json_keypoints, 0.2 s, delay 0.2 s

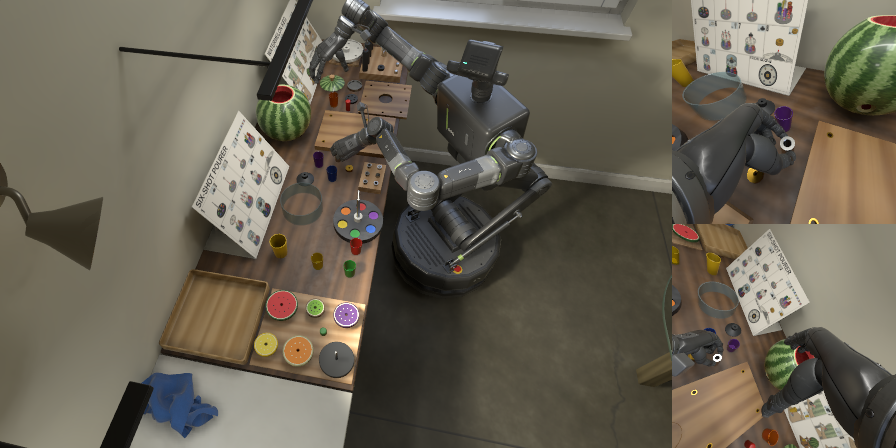R 432 -350 321, 0 0 -100, 100 0 0, 96, tips 15 -12 123, 21 106 124, 4 106 125, -13 107 122, -28 104 102. L 469 -240 66, 1 -56 -83, -100 -3 1, 9, tips 15 -29 125, 15 -63 125, 6 -43 74, -10 -40 66, -21 -39 59. Base. Camera 982 817 1314, -23 -50 -83, -89 46 -3
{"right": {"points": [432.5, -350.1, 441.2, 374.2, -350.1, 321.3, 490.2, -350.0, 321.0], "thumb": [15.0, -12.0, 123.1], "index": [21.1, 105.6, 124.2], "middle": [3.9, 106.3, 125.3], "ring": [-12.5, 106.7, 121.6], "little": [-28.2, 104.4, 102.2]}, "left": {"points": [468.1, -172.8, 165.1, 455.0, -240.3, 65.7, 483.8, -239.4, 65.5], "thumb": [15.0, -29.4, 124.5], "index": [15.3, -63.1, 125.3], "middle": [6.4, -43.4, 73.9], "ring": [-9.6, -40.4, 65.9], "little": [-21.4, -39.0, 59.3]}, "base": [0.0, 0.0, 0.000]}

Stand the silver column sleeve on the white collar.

{"right": {"points": [432.4, -350.0, 441.1, 374.3, -350.1, 321.2, 490.3, -350.0, 321.0]}, "left": {"points": [468.1, -172.9, 170.5, 459.5, -240.3, 71.0, 479.5, -239.7, 70.9], "thumb": [17.0, -52.5, 116.5], "index": [19.1, -40.3, 116.3], "middle": [6.4, -43.5, 68.6], "ring": [-9.5, -40.3, 60.6], "little": [-20.8, -39.1, 55.1]}}
